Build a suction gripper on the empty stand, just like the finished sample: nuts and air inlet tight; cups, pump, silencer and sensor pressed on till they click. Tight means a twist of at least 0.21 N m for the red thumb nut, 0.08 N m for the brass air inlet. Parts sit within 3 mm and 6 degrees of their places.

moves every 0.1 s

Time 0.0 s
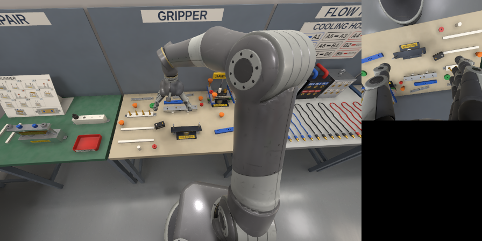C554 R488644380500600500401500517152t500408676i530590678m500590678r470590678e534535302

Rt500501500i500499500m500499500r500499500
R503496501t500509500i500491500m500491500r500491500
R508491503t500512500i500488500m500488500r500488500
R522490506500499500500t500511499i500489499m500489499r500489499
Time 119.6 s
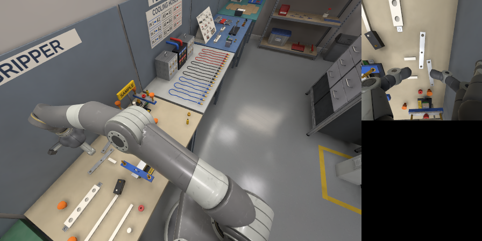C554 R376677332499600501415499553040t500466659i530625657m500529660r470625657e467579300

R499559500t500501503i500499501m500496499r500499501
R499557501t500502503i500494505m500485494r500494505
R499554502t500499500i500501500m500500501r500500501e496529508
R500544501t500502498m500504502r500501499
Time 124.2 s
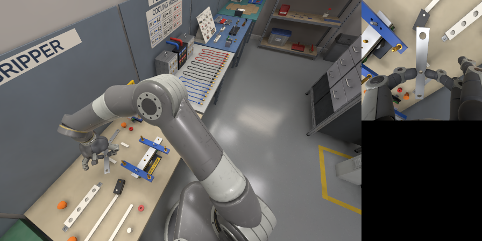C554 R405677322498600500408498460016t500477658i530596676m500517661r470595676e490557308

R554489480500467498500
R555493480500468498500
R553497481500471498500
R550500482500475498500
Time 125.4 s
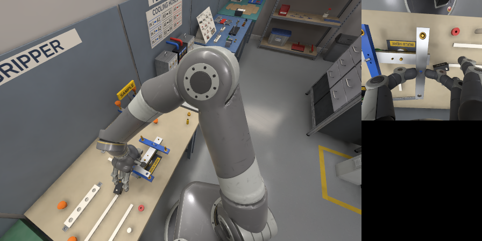C554 R440679309500600500455500410016t500477658i530596676m500517661r470595676e512542306

R500504500500500499500
R501509500
R500511500
R500509499
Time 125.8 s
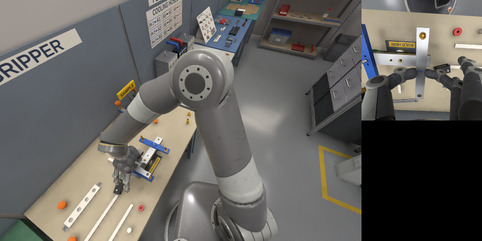C554 R440683309501600500456500410016t500477658i530596676m500517661r470595676e510544307

R500505499
hold
hold
hold
R501506500
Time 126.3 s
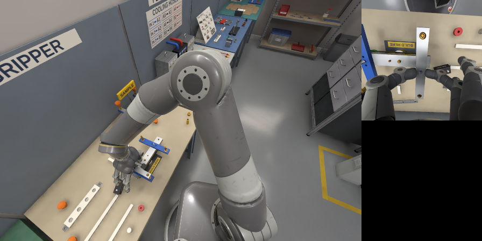C554 R440684309501600500456500410016t500477658i530596676m500517661r470595676e509545307

R501513500
R500514500
R500509500
R500504500
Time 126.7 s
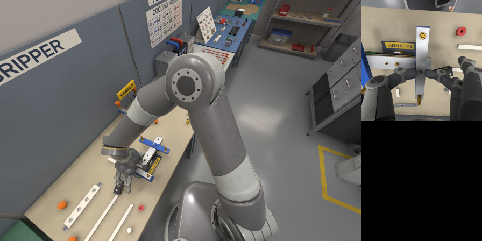C554 R440689309501600500456500410016t500477658i530596676m500517661r470595676e507547309

hold
hold
hold
R501502500
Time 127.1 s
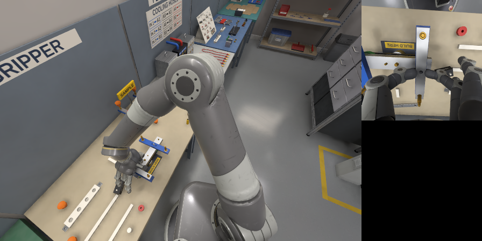C554 R440689309501600500456500410016t500477658i530596676m500517661r470595676e506548309

R501506500
R500508500
R500508499
R500504499
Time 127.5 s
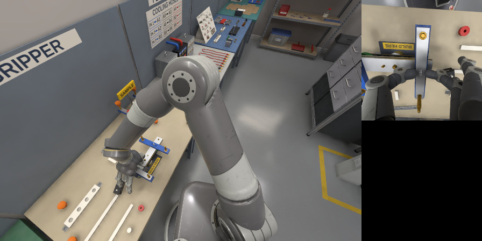C554 R440693309501600500456500410016t500477658i530596676m500517661r470595676e505549310

hold
hold
Rt500508496m500486493
R500500500t500499500m500499500
Rt500498500m500501500
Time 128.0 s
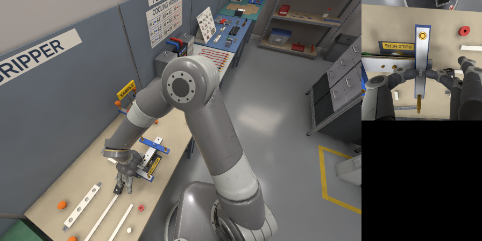C554 R440693309501600500456500410016t500477658i530596676m500517661r470595676e504549310

Rt500497500m500503500
Rt500496500m500504500
Rt500492500i500508496m500510500r500508496
Ri500518490m500510500r500519490
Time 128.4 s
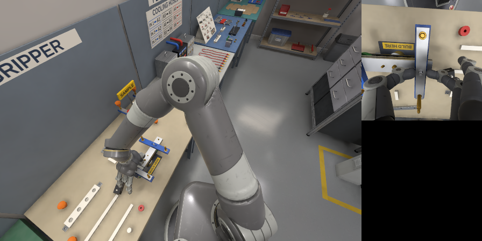C554 R440693309501600500456500410025t500473658i530597675m500522661r470596675e504549310

Rt500496500i500520488m500507499r500520488
Rt500499500i500517488r500518488
Ri500512491r500512491
Ri500508493r500508493
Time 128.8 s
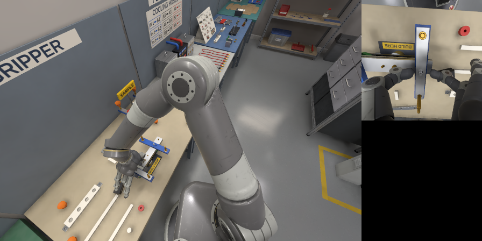C554 R440693309501600500456500410036t500469658i530618663m500528660r470618663e504549310

Rr500504496
R501496500500501500500i500502498r500503498
R501488500500503500500
R500479502500512500500
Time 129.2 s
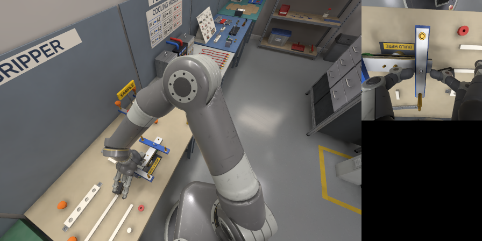C554 R440691309501600500454500411036t500469658i530624657m500529660r470625657e506548309

R500471505500527500500
R499468511500539500500
R499469517500545500500
R499473521500548500500
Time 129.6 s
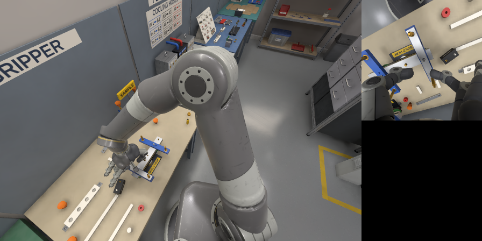C554 R440679313500600500420500440036t500469658i530624657m500529660r470625657e511541302

R499478524499549500500
R499483524499548500500
R499486525500548500500
R499488525500548500500
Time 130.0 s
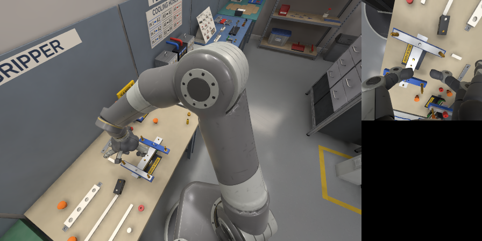C554 R439670323500600499401500511036t500469658i530624657m500529660r470625657e511538298

R499489526500548500500
R499491526501548500500
R499493526501548500500
R499494526501548500500
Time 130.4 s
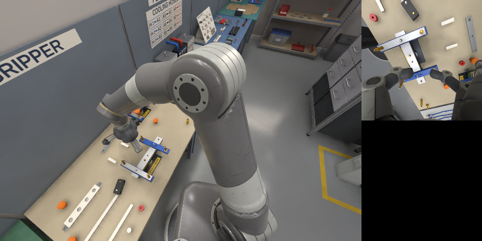C554 R439665336500600500442500582036t500469658i530624657m500529660r470625657e509538297

R499495526501548500500
R499495526501548500500
R499496526501548501500
R499497526501548500500
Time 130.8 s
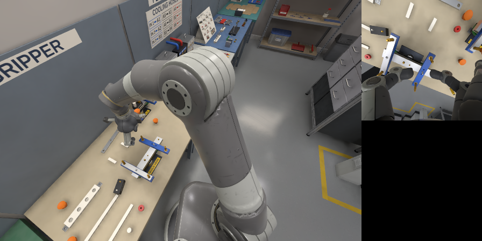C554 R438663347500600501513499599036t500469658i530624657m500529660r470625657e505540297

R499497527500548500500
R498497527500548500500
R499498528501549500500
R499498529501548500500e488512508
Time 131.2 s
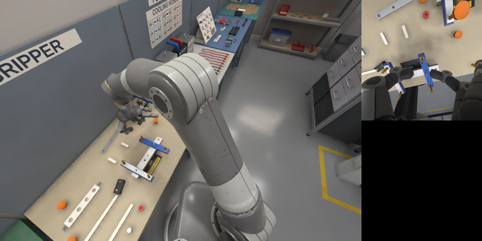C554 R438662359501600500577499564036t500469658i530624657m500529660r470625657e499545299

R498499530501548500500e487514510
R499500531501548499500
R498500530500548500500
R498500531500547500500
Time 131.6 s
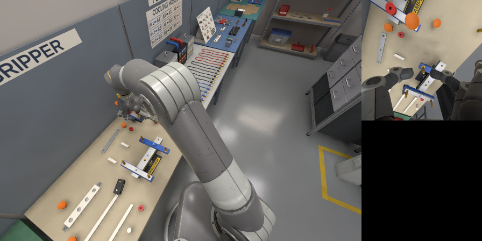C554 R437662373502600499600498494036t500469658i530624657m500529660r470625657e493552303

R499502532501544500500
R499507528501537500500
R499510519500527500500
R500509510500515500500
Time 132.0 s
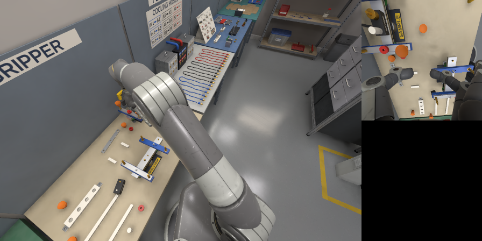C554 R436664384502600498581497441036t500469658i530624657m500529660r470625657e487561308

R501504503501506500500
hold
hold
R500500500
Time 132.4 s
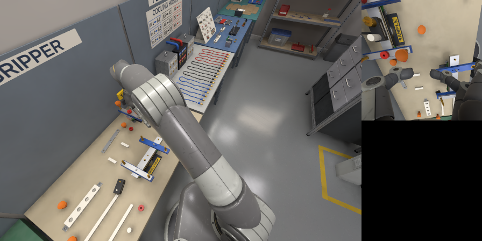C554 R436665385502600499577498437036t500469658i530624657m500529660r470625657e486562309

B501500504
B506500516
B512500533
R498500500 B518501548
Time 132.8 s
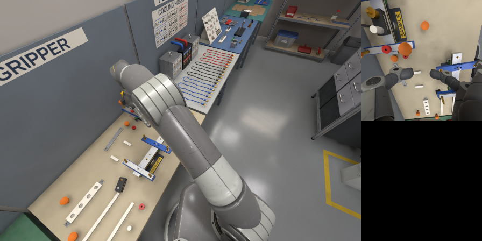C554 R436665385502600499578498437036t500469658i530624657m500529660r470625657e485562309

B521501559
B523501564
R500500499 B523501564
B522501560
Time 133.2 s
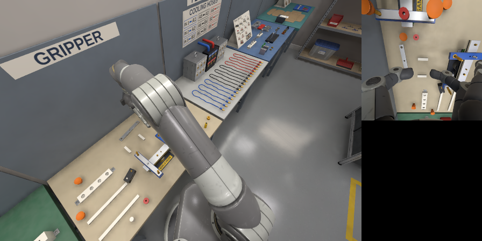C554 R436665385502600499578498437036t500469658i530624657m500529660r470625657e486562309

B518501550
B513501536
R502499500 B507500519
hold
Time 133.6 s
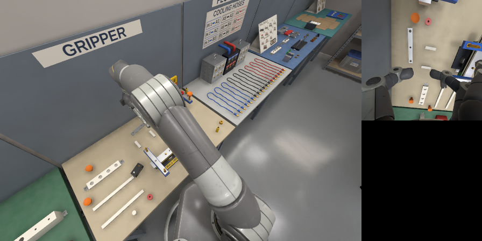C554 R436665385502600499578497437036t500469658i530624657m500529660r470625657e486562308

R503499501
hold
R500500500
hold
hold
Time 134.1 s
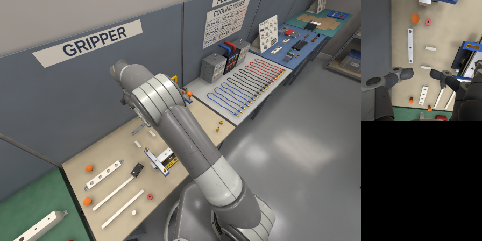C554 R436665385502600499578498437036t500469658i530624657m500529660r470625657e486562309

R500500501
R496501505
R492504511
R488513517
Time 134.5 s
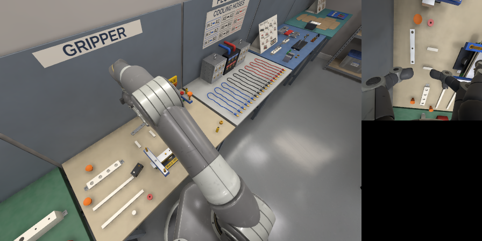C554 R434666388502600499578498437036t500469658i530624657m500529660r470625657e485565311

R486524521
R487537520
R490546515
R493551509
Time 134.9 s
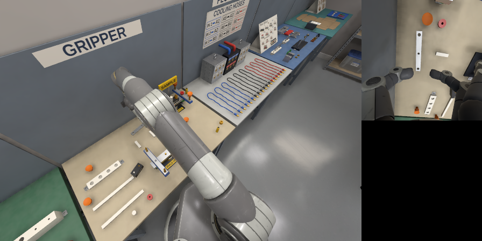C554 R429684396503600498578497437036t500469658i530624657m500529660r470625657e480582319

R496552506
R499549504501501501500
R500544502
R500533500
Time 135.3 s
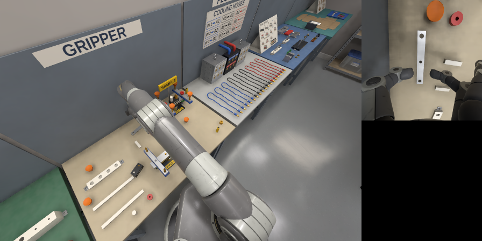C554 R428704397503600498577497436036t500469658i530624657m500529660r470625657e478596323

R500522500
R500510500
hold
R500500499
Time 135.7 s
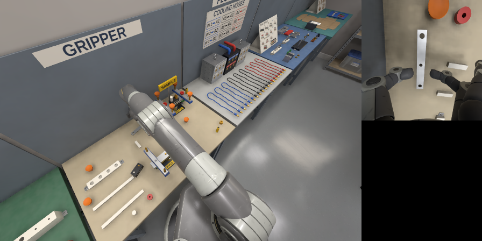C554 R428708397502600499577498436036t500469658i530624657m500529660r470625657e478599324

hold
R500501500
R500508500
R500515500
R500519500
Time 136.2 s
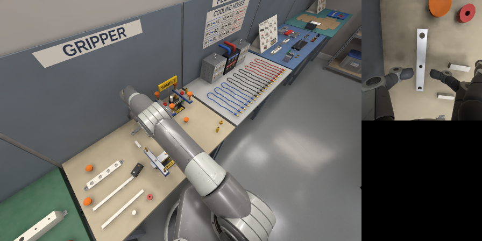C554 R428712397502600499577498436036t500469658i530624657m500529660r470625657e477602324

R500517500
R501514499500499500500
R500509500
R500505500
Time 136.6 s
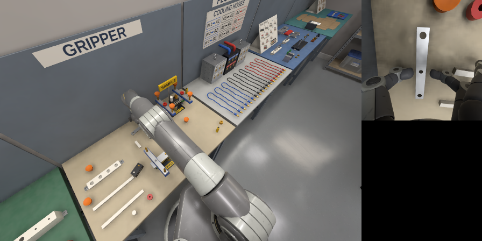C554 R428717397502600499578497437036t500469658i530624657m500529660r470625657e477606325

hold
hold
Rt500504500m500495500
hold
Rm500495500
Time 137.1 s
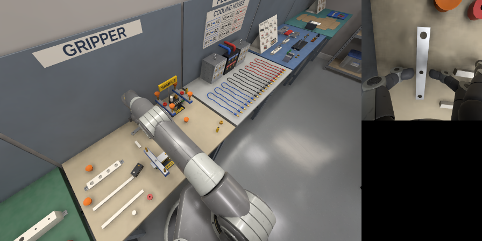C554 R428718397502600499578498437032t500471657i530624657m500526660r470625657e477606325

Rt500503500m500495500
Rt500503501m500495500
Rm500495500
Rt500503500m500495500
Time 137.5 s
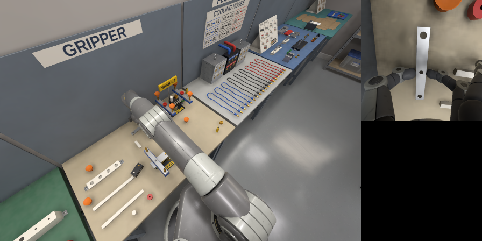C554 R428718397502600499578498437022t500475658i530624657m500520660r470625657e477606325

Rt500504500m500495500
Rt500499500m500499500
Rt500505498i500497503m500490495r500497502
Rt500511494i500493506m500481488r500494505
Rt500515492i500493506m500476484r500493506
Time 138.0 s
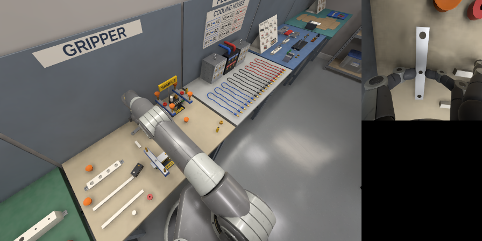C554 R428718397502600499578498437017t500476657i530622659m500517659r470621659e477606325

R500498500t500513493i500492506m500480487r500492506
R500493500t500515493i500492506m500477487r500492506
R500484500500499501500t500516492i500492506m500476486r500492506
R501475500500497501500i500492505r500492505
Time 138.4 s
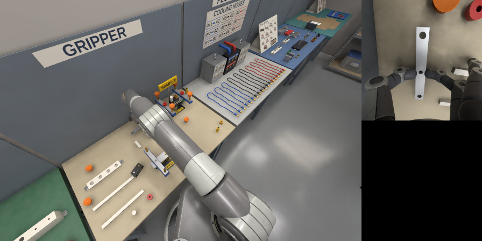C554 R428716397502600499578498437017t500477657i530613666m500517659r470613666e477603324

R503465498500493500500t500517491i500492505m500474484r500492505
R506459496500489500500i500492505r500492505
R511453492500485500500i500492505r500492505
R519450488500481500500
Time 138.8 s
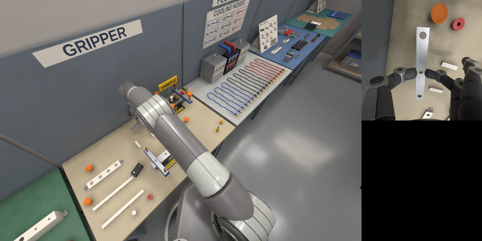C554 R431698395501600500587499451016t500477658i530603673m500517660r470603673e480587321

R526452482500479500500
R534457477500477499500e527443484
R540464474499475499500
R544471471499474500500
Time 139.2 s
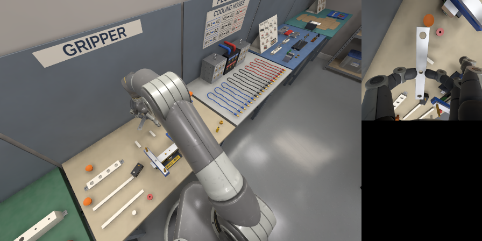C554 R444679386501600501599500484016t500477658i530599675m500517660r470599675e491562314

R546477469499474500500
R547482468499474499500
R549487468499474499500
R550491467499475499500
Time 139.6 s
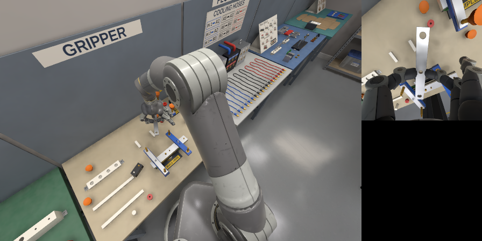C554 R465671372500600502597500524016t500477658i530599675m500517660r470599675e507543304

R550494467499476500500
R550496467499476500500
R547502468499478499500
R543509471499482499500
